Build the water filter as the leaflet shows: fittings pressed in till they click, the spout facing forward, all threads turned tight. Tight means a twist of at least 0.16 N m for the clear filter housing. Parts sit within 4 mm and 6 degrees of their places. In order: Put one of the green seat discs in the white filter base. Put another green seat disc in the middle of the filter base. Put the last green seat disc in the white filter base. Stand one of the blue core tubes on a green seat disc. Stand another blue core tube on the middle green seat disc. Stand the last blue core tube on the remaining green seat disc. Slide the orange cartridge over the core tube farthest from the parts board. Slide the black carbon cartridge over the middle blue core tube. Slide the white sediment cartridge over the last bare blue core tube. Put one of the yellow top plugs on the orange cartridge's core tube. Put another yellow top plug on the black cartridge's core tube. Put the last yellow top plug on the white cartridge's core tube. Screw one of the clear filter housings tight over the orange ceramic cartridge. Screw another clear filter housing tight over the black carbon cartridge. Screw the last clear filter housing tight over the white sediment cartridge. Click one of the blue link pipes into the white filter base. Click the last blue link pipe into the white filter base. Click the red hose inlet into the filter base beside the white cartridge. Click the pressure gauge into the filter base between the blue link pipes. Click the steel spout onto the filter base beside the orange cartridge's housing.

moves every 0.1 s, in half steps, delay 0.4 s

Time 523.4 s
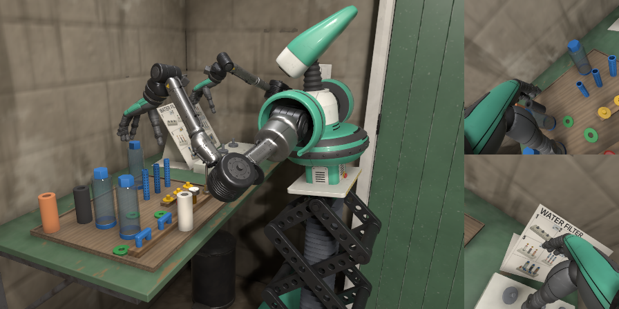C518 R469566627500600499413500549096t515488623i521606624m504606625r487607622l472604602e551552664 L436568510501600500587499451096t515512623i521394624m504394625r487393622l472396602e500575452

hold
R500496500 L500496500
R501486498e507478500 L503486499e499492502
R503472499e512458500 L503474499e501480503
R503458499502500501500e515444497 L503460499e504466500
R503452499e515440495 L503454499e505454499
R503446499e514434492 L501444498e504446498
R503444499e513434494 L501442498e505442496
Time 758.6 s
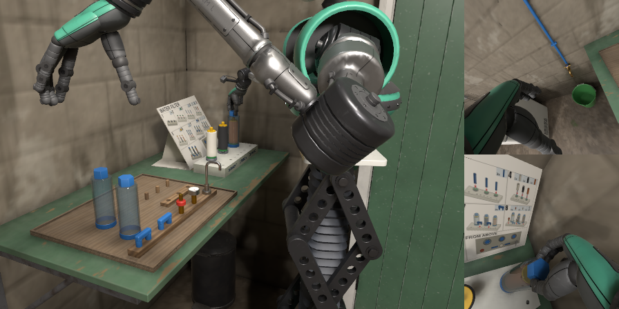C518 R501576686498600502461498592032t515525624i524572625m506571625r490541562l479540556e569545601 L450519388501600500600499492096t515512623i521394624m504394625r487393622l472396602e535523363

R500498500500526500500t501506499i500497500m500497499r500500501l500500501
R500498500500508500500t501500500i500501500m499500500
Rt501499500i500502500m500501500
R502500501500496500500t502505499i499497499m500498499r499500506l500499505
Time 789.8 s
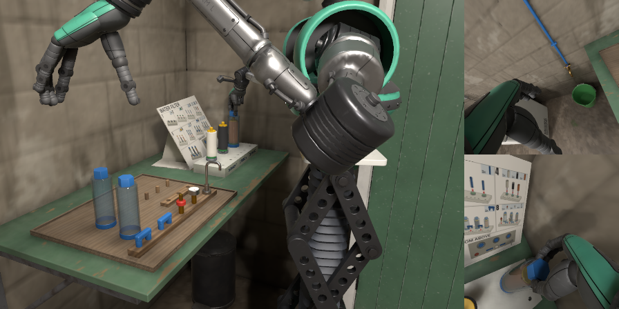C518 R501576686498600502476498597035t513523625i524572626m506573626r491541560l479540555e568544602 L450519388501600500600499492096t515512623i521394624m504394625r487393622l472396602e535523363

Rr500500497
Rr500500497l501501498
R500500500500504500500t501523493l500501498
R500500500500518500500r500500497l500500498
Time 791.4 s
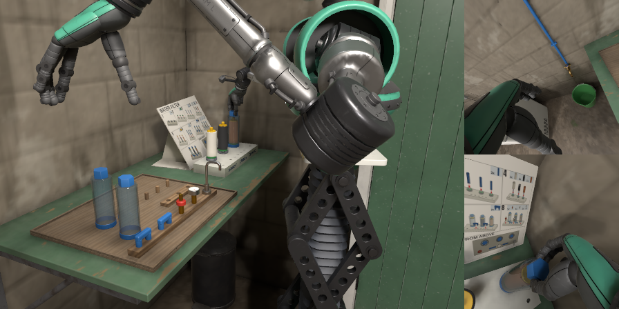C518 R501576686499600502462498593032t515524624i524571626m506571625r490541563l479540557e569544602 L450519388501600500600499492096t515512623i521394624m504394625r487393622l472396602e535523363

R500498500501532498500t500517496i499492498m500492498r500500498e491496504
R500498500500524500500t501506499i499497499m500497499r500500501l500500501
R500498500500506500500t502499500i500501500m499500500
Rt502499500i500502500m500501500
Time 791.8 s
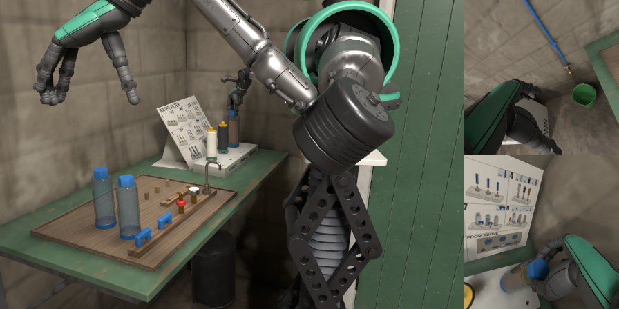C518 R501576686498600501463498593032t514525624i524571625m507572625r490541559l479540554e569545601 L450519388501600500600499492096t515512623i521394624m504394625r487393622l472396602e535523363

R500500500500496500500t502505499i499499500m500498499r500500507l500499506
R500500500500484500500t502514497i499494499m500494498r500500504l500499504
R500500500500472500500t502522495i499490498m499490497r499500500l501500500
R500498500500478500500t502524494i499489498m499489497
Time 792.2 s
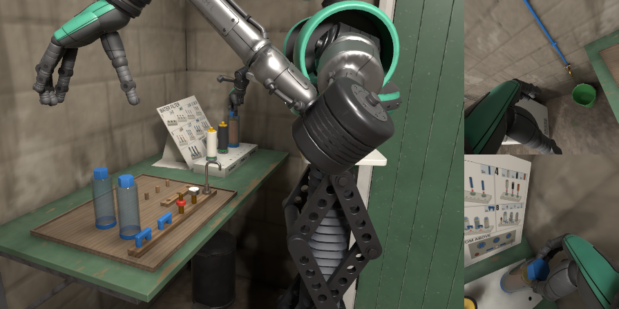C518 R501576686498600502475498597035t513523624i524572625m506573625r490541560l479540554e568544602 L450519388501600500600499492096t515512623i521394624m504394625r487393622l472396602e535523363

R500498500500490500500t501523494
Rr500500497l500500498
Rl500500498
R499500502500504500500t500522493r500501497l500500498
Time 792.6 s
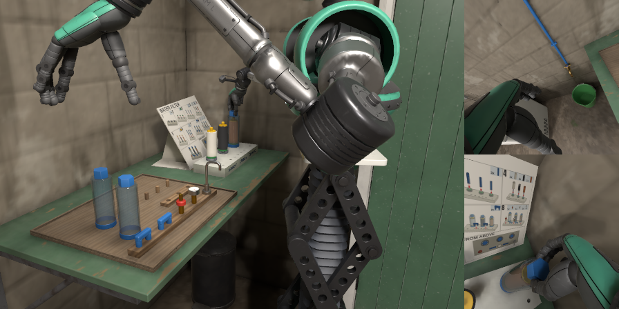C518 R501577686498600501463498593032t515525624i524572625m506572625r490541563l479540557e570544602 L450519388501600500600499492096t515512623i521394624m504394625r487393622l472396602e535523363

R499500502500526500500m500490497r500501497l500501498
R500500500500544500500t500517496i499492498m500492498r500500498
R500500500500534500500t501506499i500498499m500497499r500500501l501500500
Rt502500500i500501500m499500500l500499501
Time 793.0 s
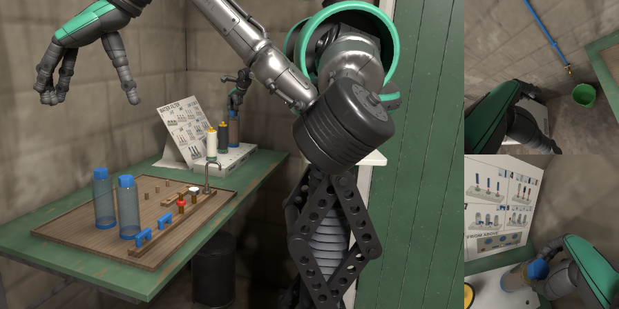C518 R501576686498600501461498592032t514525624i524572625m506572625r490540559l479540554e570544602 L450519388501600500600499492096t515512623i521394624m504394625r487393622l472396602e535523363

R502500501500500500500t502499500i500502500m500501500r500500502
R502500501500496500500t502505499i500499500m500498500r500499507l500499506
R500500500500484500500t502514497i499494499m500494498r500500505l501500504
R500500500500472500500t502522494i499490498m500490497r500501501l501501501
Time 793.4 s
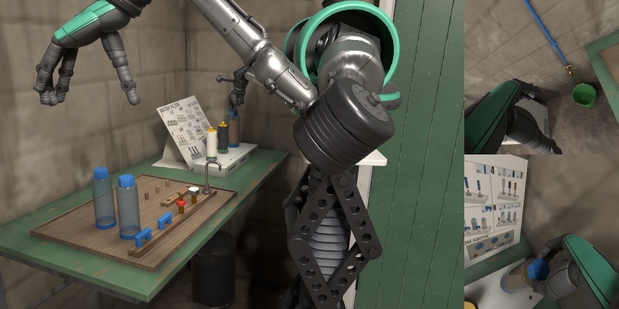C518 R501576686498600502482498598033t512524624i524571625m506572625r490541558l479540553e567544602 L449519388501600500600499492096t515512623i521394624m504394625r487393622l472396602e535523363

R500498500500476500500t502524494i499489498m500490497r500500497l501501498
Rm500490497r500500497
Rt501523494r500500497l500500498
R499500502500502500500l500500498
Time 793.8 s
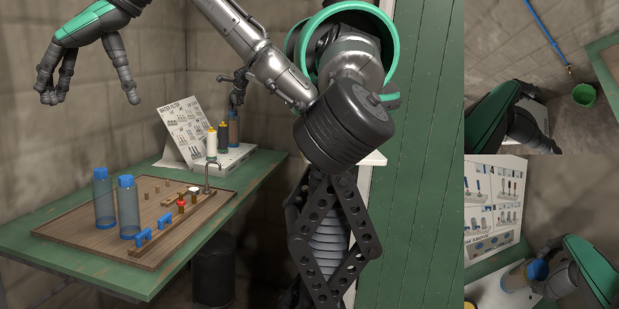C518 R501577686498600501475498597033t514524624i524572625m506572625r490540564l479539557e568544602 L450519388501600500600499492096t515512623i521394624m504394625r487393622l472396602e535523363

R499500502500512500500r500501497l500500498
R500500500500520500500t501517496i499492499m500493498r500500498
Rt501506499i500498500m500497500r500500501l500500501
R499500502500502500500t501499500i500501500m499500500
